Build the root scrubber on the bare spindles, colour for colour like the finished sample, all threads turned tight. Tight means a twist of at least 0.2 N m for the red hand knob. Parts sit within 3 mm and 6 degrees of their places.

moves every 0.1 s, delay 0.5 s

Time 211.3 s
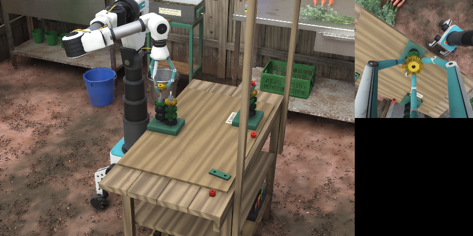C531 R479766772500600500537500593052t500467698i528516699m472516699e389710764

R500498502
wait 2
R500499502
R500501503
R500503503
R500504502
R500505502
R499505501t500515497i479488494m521487494
R499505502
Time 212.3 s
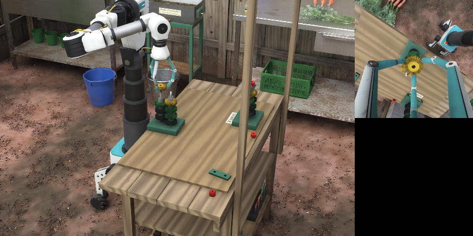C531 R479766772500600500537500593052t500467698i528516699m472516699e389710764

R499505502
R500506502
R500506502
R500506501
R499505502
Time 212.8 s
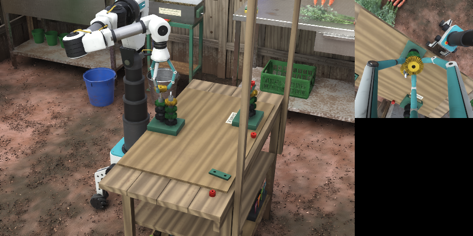C531 R479769772500600500537500593052t500467698i527516699m472516699e389710764

R499505502
R499506502
R500506502
R500506502
R500505502
